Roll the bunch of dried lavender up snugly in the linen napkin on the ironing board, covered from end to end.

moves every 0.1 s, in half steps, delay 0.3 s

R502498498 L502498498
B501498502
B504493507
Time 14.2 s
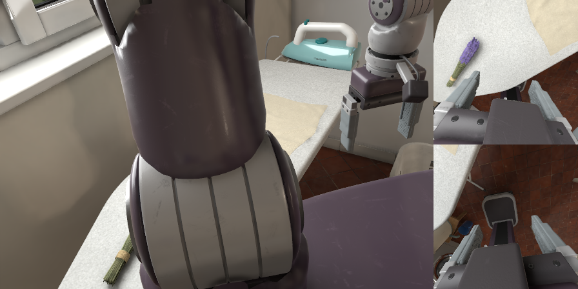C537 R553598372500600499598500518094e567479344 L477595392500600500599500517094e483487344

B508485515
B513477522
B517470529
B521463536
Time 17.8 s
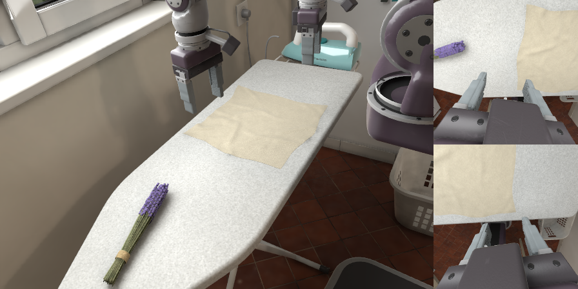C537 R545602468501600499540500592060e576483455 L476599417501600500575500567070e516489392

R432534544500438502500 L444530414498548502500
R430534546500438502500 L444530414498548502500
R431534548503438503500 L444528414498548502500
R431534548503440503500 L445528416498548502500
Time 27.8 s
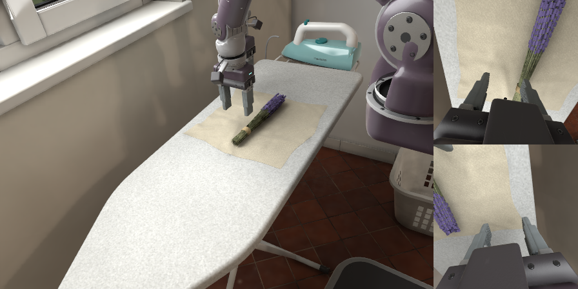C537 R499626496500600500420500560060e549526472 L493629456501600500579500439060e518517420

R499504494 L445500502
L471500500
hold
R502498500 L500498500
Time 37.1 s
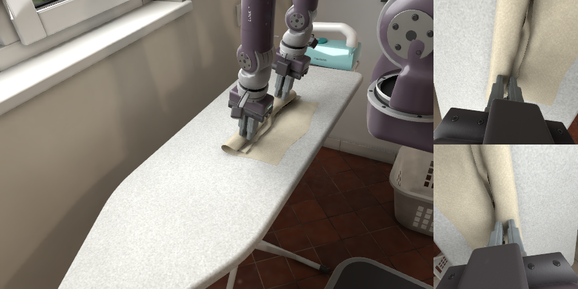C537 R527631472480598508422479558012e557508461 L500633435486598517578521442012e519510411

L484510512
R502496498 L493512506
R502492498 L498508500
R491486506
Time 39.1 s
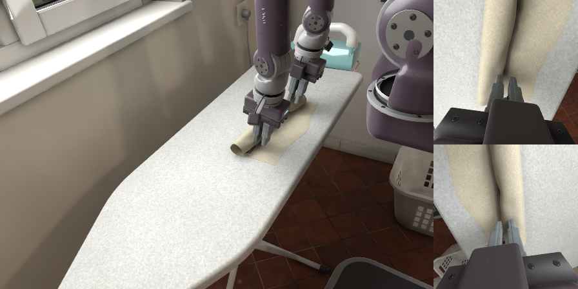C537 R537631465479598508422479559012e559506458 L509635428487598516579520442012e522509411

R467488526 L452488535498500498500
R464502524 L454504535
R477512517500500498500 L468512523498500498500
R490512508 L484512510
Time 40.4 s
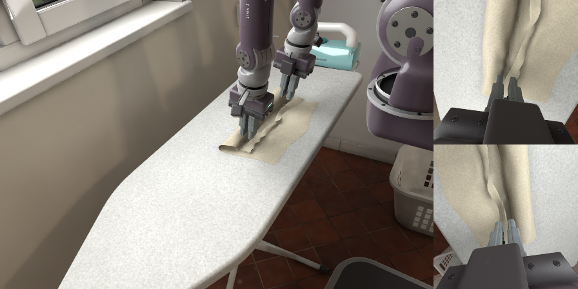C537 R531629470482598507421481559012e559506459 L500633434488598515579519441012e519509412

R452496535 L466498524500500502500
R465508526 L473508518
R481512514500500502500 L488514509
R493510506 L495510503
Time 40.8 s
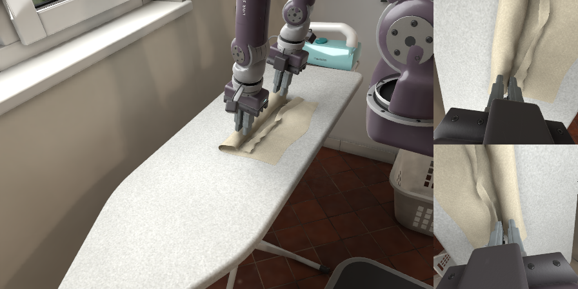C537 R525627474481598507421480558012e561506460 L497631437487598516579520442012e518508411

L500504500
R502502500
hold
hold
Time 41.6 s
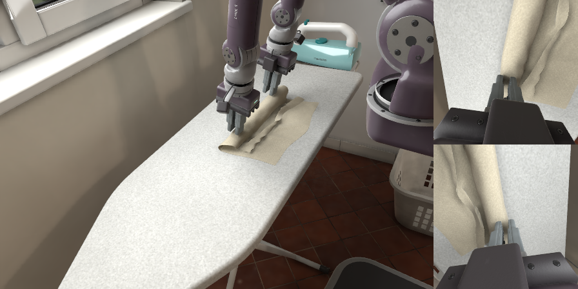C537 R520629478481598508421480558012e558510462 L493633440486598516579520442012e516511413

R530510477 L530508477500500500500
R528508478e495494495 L530508477e511504495
R524508480e493496497 L526508480500500500500e509504496
R517508486e497500497 L519508484e506504499
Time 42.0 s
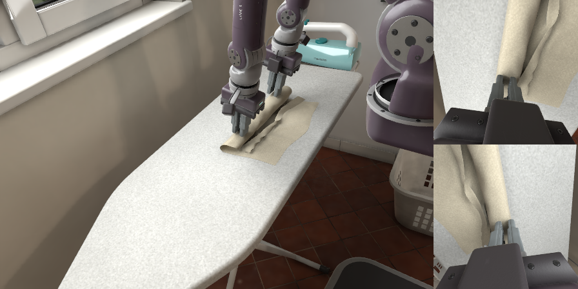C537 R524630475480598508421479558012e559509461 L496633438487598516579520442012e518510412

R510504490 L512508489e502504500
Le500506500
hold
hold
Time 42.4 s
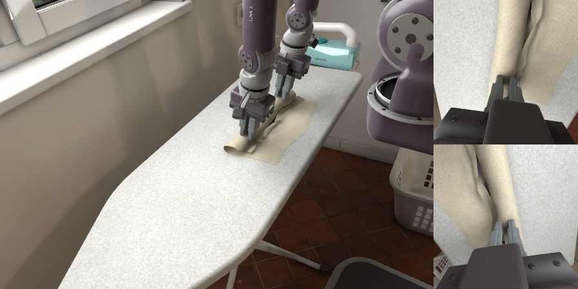C537 R528630472480598508422479558012e559508460 L501634434486597517578522442013e520510411

L503498495
L500488498
L487484507
L479484515
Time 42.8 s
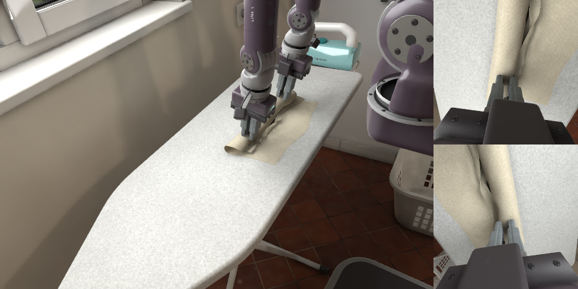C537 R529630472480598508422479558012e559507460 L501634434486597518578522442013e520510411

L481496514
L488508509
R502496498 L495512503
R502492498498500500500 L498508500
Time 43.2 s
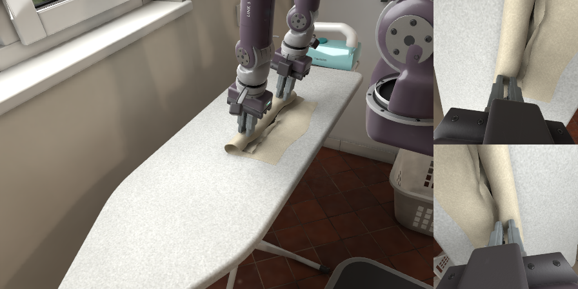C537 R528631472480598508421479558012e559508460 L499631436486598517579521442012e520508410

R493486506
R483480514500500500500e495488507 Le500502500
R475486518
R479502515
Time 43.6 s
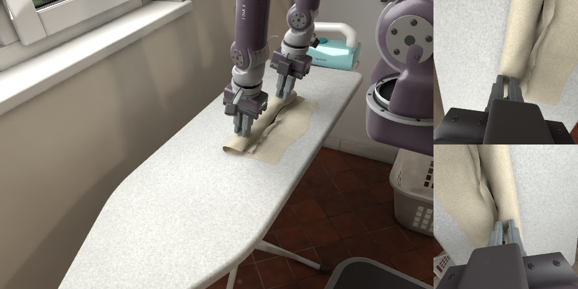C537 R528630471480598508421479558012e559507460 L497633437486598516579521442012e519510411

R489510506 L505502497
R503508497 L510502492
R521508485 L521504483
R534508476 L532506477
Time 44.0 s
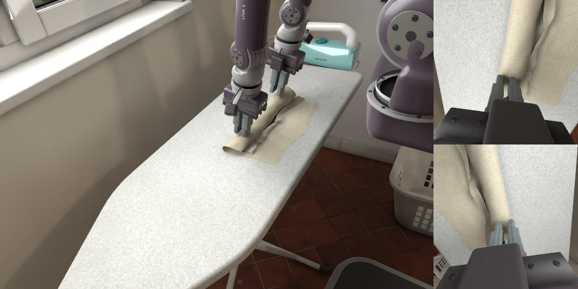C537 R524628475481598508421480558012e558507461 L497633437486598516579521442012e519510411

R541506471 L537504473
R541508471498500500500 L537506473
R533506474 L532504477
R524506480 L523504483
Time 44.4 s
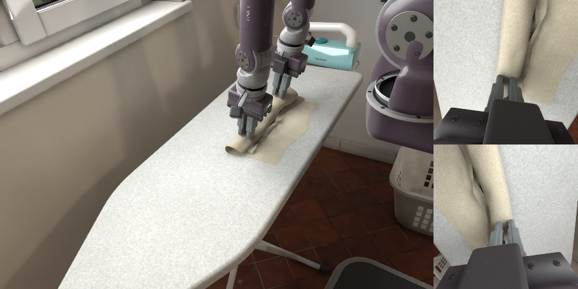C537 R527630473480598508422479558012e558507460 L500633434486598517579521442012e520509411

R514504489 L512502491
hold
hold
hold
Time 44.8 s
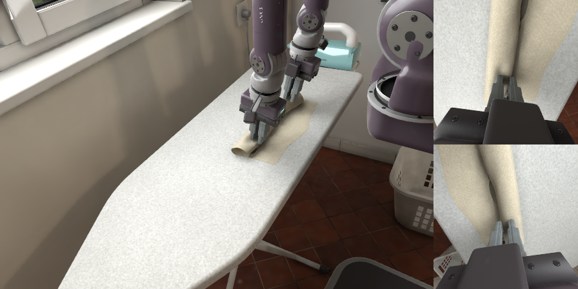C537 R534631468480598507422479559012e559506458 L506634430486598517579521442012e522509411

hold
L498490500
L495480503
L481478514
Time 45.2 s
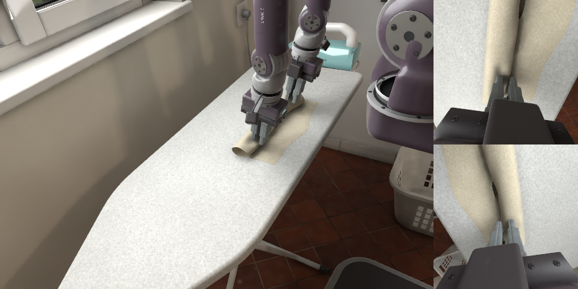C537 R534631467480598507422480559012e559506458 L507635429486598517579521442012e522509411

L467486526
L468500523
L479512515
R502496500 L491512506
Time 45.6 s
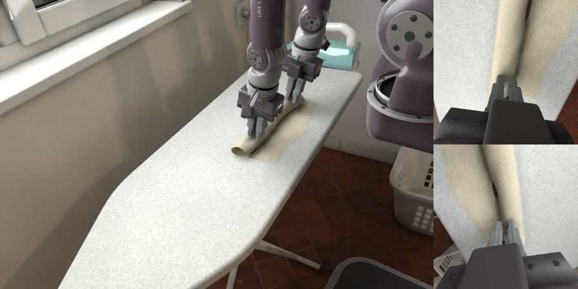C537 R534631467480598507422480559012e559506458 L504631432486598517579521442012e522507410

R500492500 L498506500
R490486508 L502504500
R477480517
R472488521
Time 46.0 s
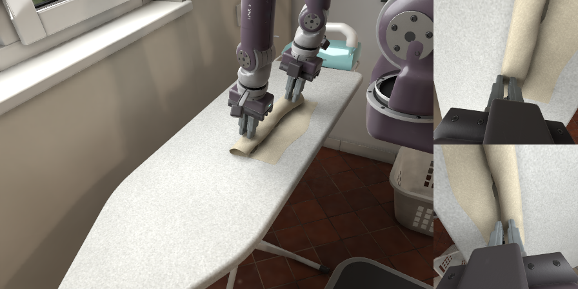C537 R534630467480598507422480559012e559506458 L500633435487598516579521442012e520509411

R474502520502500500500
R488510509 L505502495
R503510497 L510504492
R521506485 L521506483
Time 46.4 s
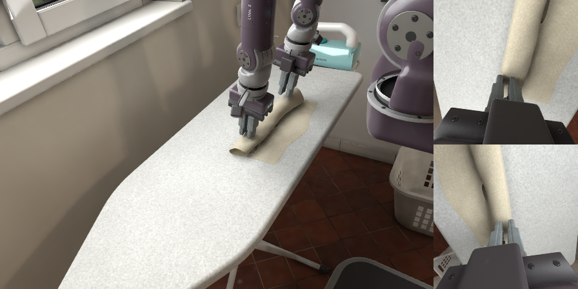C537 R529628471480598507421480559012e560504459 L500633435486598517579521442012e520509411

R533508474 L532506477
R541510471498500500500 L539506471
R541510471 L541508471500500498500
R536508476 L532508477
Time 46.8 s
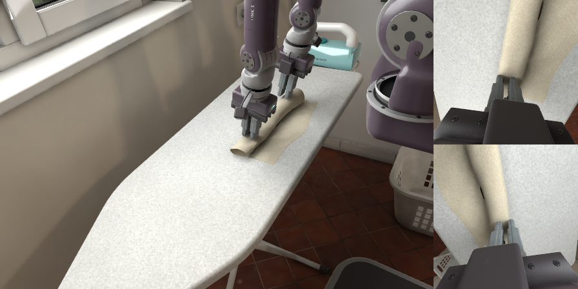C537 R531629470480598508422479559012e559506459 L502633433486598517579521442013e520509410

R525506482 L523506483
R514506489 L514506489
hold
R503504497498500500500
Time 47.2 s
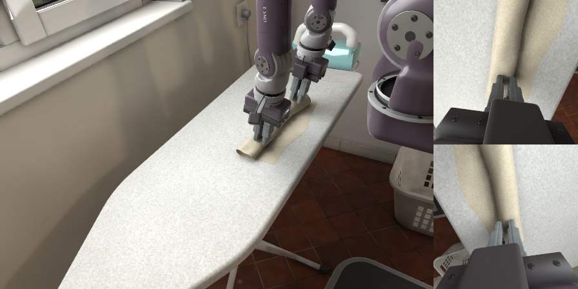C537 R538630465479598507422479559012e560506457 L509634428486598517579521442012e523509410

hold
hold
L502494500
L500484502
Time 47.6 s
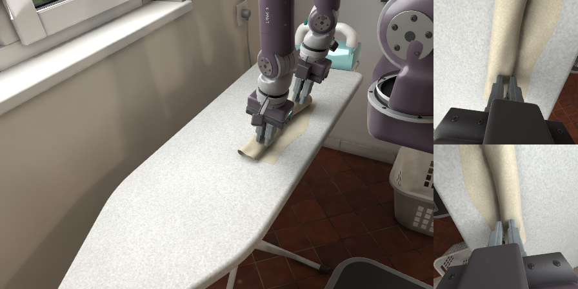C537 R539630464479598507422479559012e561505456 L510634427486598517579521442012e523509410

L488482509
L479486517
L481498514
L486510509
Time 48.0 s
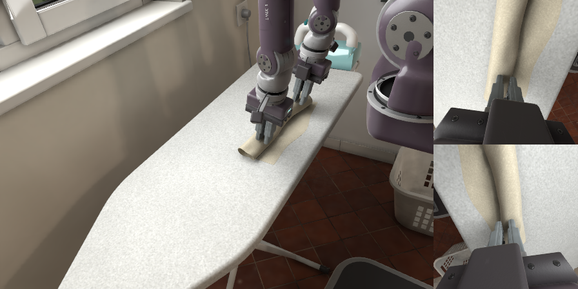C537 R539631464479598507422479559012e560506456 L509632428487598517579521442012e524507410

R502496500 L493512504
R500492500 L498506502
R492486508 L502504500
R481480514 L502502500
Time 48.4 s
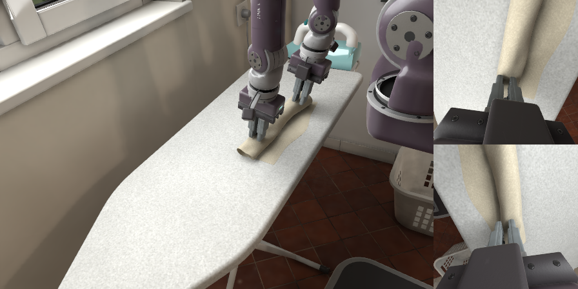C537 R539630464479598507422479559012e561506457 L505633430487598517579520442012e522507410

R475488518502500500500
R479500517
R490508508 L505502495
R503510497 L510502492
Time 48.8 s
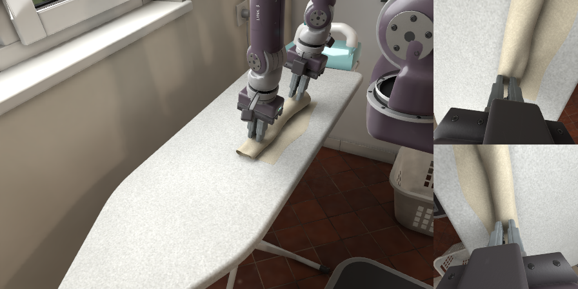C537 R536628466479598507422479559012e562504457 L505633431487598517579521442012e522508410

R519508486 L523504485
R534508476498500500500 L534506476
R541508471 L537506471
R542508468 L537506471
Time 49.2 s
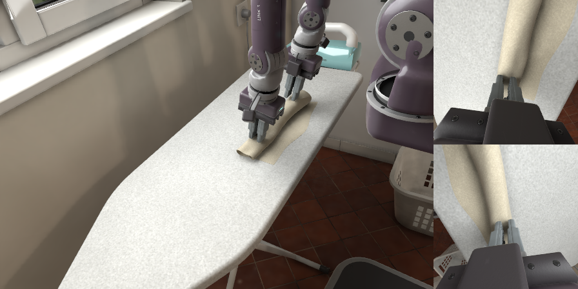C537 R534629467480598508422479558012e560505458 L506633430487598517579521442012e522508410

R533506474 L532508477
R525504482 L523504483
R514500489 L514500491
R507500494
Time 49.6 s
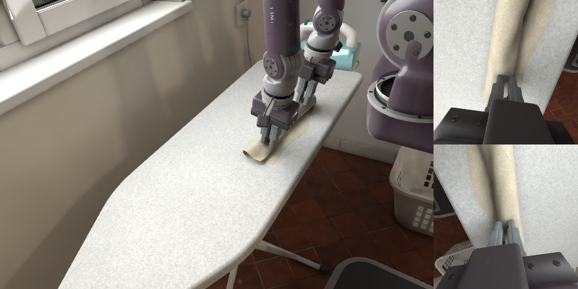C537 R542630461479598507422479559012e561505456 L513634424487598517579521442012e524508410

hold
hold
L502500498502502500500
L500496500
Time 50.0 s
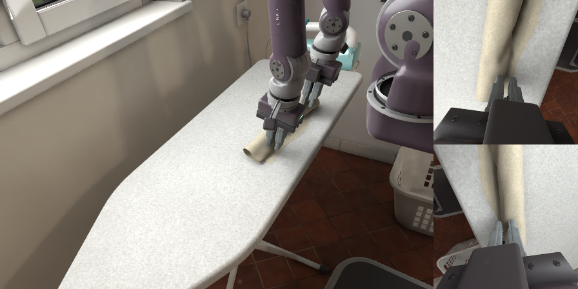C537 R544631460479598507422479559012e561505454 L516635423487598517579521442012e525509410

L498486500500500500500
L488478509496498499500
L467480526490500494500
L453490537490500492500
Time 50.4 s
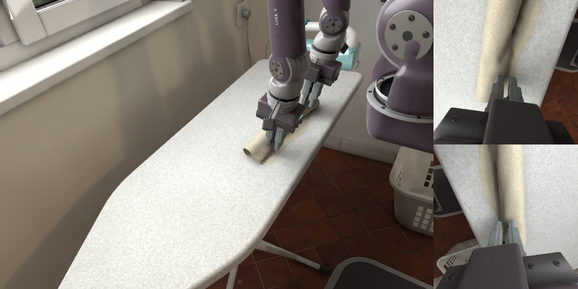C537 R544631460480598507422480559012e561505454 L515634423487598518578521441012e525509410

L456504532490500494500
R502498500 L470512521493500495500
R504496499 L486510509
R498492502 L496508501
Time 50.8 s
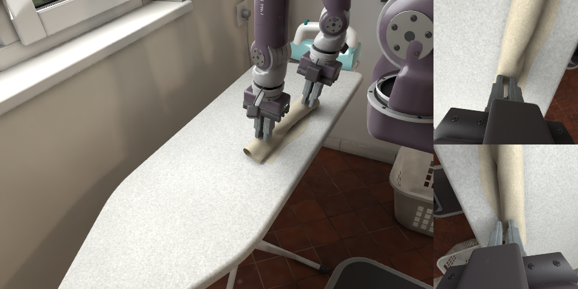C537 R544631460480598507422480559012e561505454 L508632429491599512579514441012e523506410

R486484511497500495500
R474482520495500489500
R467494526497500486500e500494508 Le488502513
R470504523498500490500
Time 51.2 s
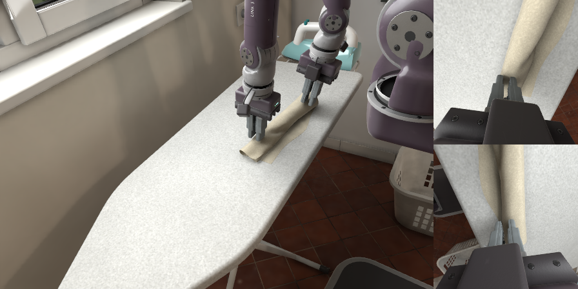C537 R544629460480598506422480559012e562504454 L505633431493599509580511441012e521508411

R482510512
R495510503
R500504500500500500500
hold
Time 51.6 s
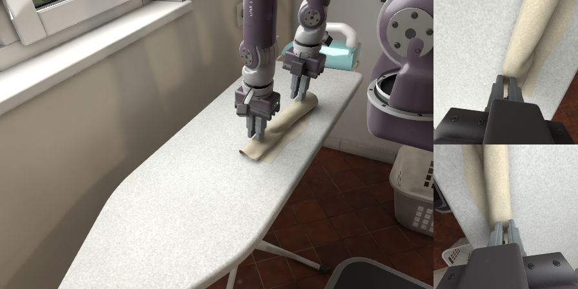C537 R537629465488599504420488559012e561504457 L505633431493599509580511441012e520508413

R502502498
hold
hold
R508504492 L510506492
R517504486 L519506484
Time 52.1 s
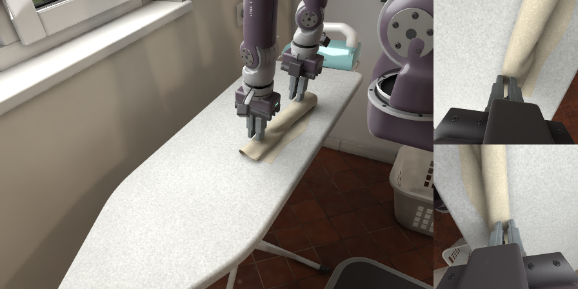C537 R537629465488599504420488559012e560505457 L505633431492599510580512441012e520508413

R530506477 L529508475
R539506471 L538510469500500500500
R543508470498500500500 L542510468
R541508471 L545508470
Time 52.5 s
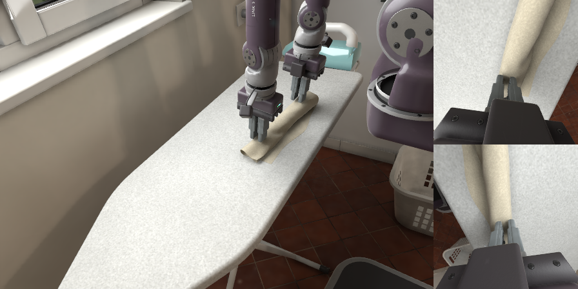C537 R539629464488599504420488559012e561505457 L507633429492599510580512441012e520508412

R539508473 L543508470
R539510473 L539510471500500498500
R534512476 L533514474
R527512482 L527514482
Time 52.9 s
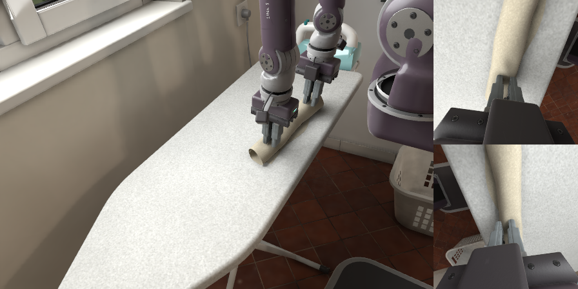C537 R546630458487599504420488559012e562504454 L515634423492599511580513441013e523507412

R518506488 L520508487
R512498491 L514498491
R509484494 L511484494
R505472497 L507472494
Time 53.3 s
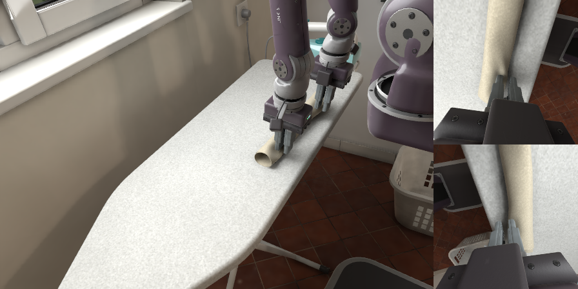C537 R552632454488599504420488559012e562505451 L521636419493599511580512441012e525509413

R503470497 L503470497
R502476498 L500476500
R500488500 L500486500
R500496500
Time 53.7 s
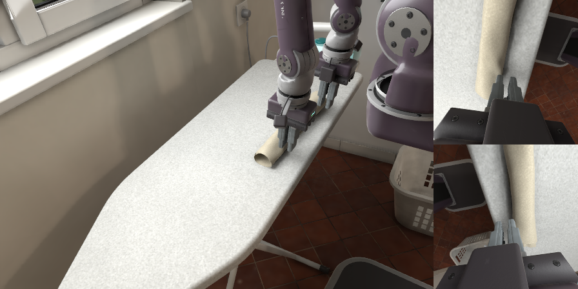C537 R554628453488599503420488559012e564502450 L523632418493599511580512441012e527506412

hold
hold
hold
hold
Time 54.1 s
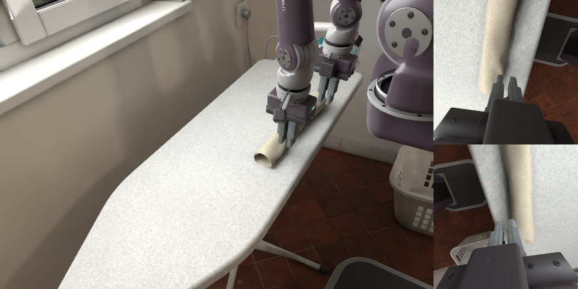C537 R553626453488599503420488559012e565499450 L522630418493599511580512441012e527503411

hold
R502500498
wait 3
R502490500 L502490500
R500478500500500500540 L502478500500500500540
R498462502500500500540 L498462500500500500540
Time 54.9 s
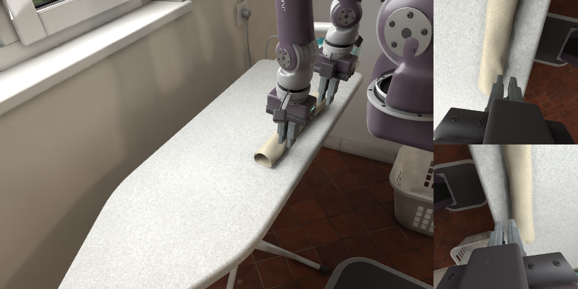C537 R554626453488599503420488559012e565500450 L522630418493599511580512441012e527503411

R495448505500500502540 L495450503500500500540
R488442509500500500540 L488442509500500500540
R484442512500500500540 L486442511500500500525
R486452511500500500512 L486454511
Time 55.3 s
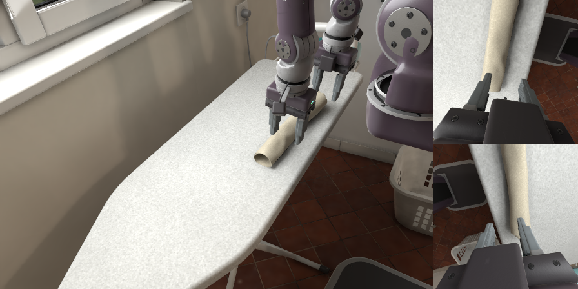C537 R553620453488599503420488559054e568496449 L522624418493599511580512441066e529499408

R492468508 L489468506
R495484503 L495484503
R498494500 L500494500
hold
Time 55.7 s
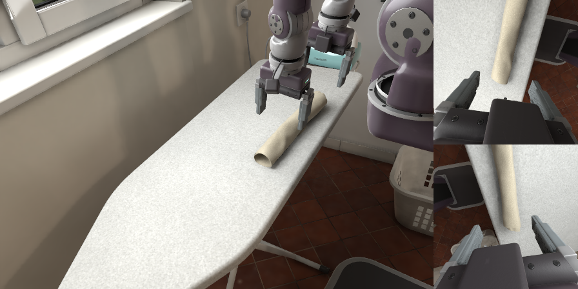C537 R550610455487599503420488559094e576486448 L519614421493599511580512441094e532489402

hold
hold
hold
hold
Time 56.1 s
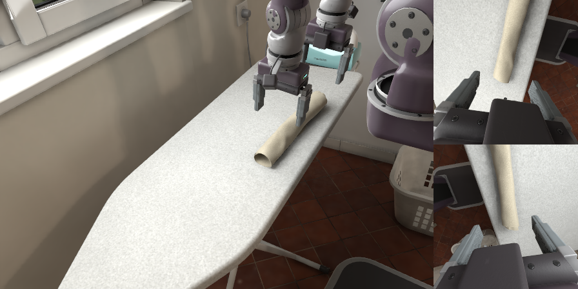C537 R549609456487599503420488559094e577485448 L518612421493599511580512441094e532487401

hold
hold
hold
hold
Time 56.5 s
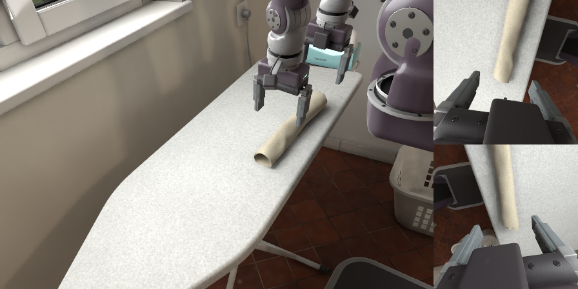C537 R549609456487599503420488559094e577485448 L518612421493599511580512441094e532487401

hold
hold
hold
hold
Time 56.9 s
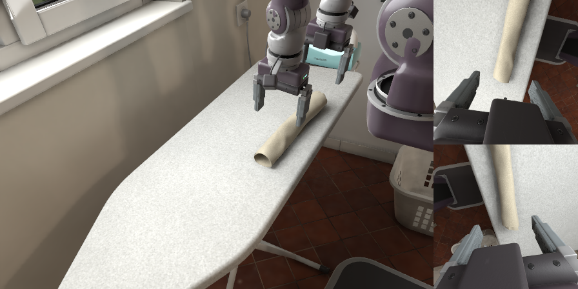C537 R549609456487599503420488559094e577485448 L518612421493599511580512441094e532487401

done
